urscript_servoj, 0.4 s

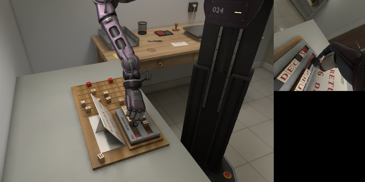R joints 73 54 -128 108 -2 -24 63, 410 -174 87, 17 -13 -98, 58 81 -1, 4, tips 14 27 104, 13 50 105, 6 37 53, -8 36 47, -18 35 42. Torso joints 821. Base. Camera 874 130 591, -70 -44 -56, -54 84 0
servoj([1.2720, 0.9443, -2.2407, 1.8901, -0.0333, -0.4119, 1.0923])
rq_move(242)
set_thumb([0.014, 0.027, 0.104])
set_index([0.013, 0.050, 0.105])
set_middle([0.006, 0.037, 0.053])
set_ring([-0.008, 0.036, 0.047])
set_little([-0.018, 0.035, 0.042])
set_torso([0.821])
set_base([0.000, 0.000, 0.0000])

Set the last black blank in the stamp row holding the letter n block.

servoj([1.1511, 0.9220, -2.1575, 1.8070, -0.1105, -0.3933, 1.1276])
rq_move(255)
set_thumb([0.016, 0.043, 0.099])
set_index([0.016, 0.034, 0.099])
set_ring([-0.008, 0.035, 0.047])
set_base([0.000, 0.000, -0.0001])
